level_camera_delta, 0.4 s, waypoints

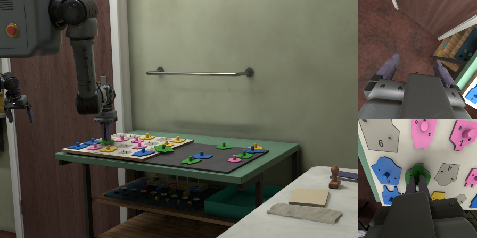R -339 446 2317, 0 100 0, 96 0 -27, 12. L -757 372 2448, 6 91 42, 99 0 -14, 94. Base. Camera 503, 0 16 99, 100 3 0

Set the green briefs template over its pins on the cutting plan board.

R501502500500500500488 B500500500
